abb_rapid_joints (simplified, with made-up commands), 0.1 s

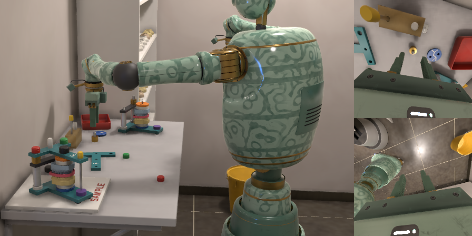R joints 97 72 -77 116 141 -126 59, 417 -354 1041, -1 1 -100, 49 -87 -1, 40. L joints 89 55 -85 83 118 -105 97, 540 375 927, 0 0 -100, 59 -80 -1, 44. Torso joints 307. Base. Camera -849 1653 1486, 59 -76 -28, -78 -62 3
T_ROB_R: MoveAbsJ [97.3,72.2,-76.6,115.5,140.5,-126.3,59.2], v10, fine, tool0;
T_ROB_R: g_MoveTo 40.0;
T_ROB_L: MoveAbsJ [89.0,55.1,-85.2,82.6,118.0,-105.0,97.0], v10, fine, tool0;
T_ROB_L: g_MoveTo 44.0;
Set_torso [307.3];
Set_base [0.0,0.0,0.0];

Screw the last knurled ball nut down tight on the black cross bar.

T_ROB_L: MoveAbsJ [87.0,54.9,-85.1,82.2,115.9,-102.6,95.8], v100, fine, tool0;
Set_base [0.1,-0.1,0.0];
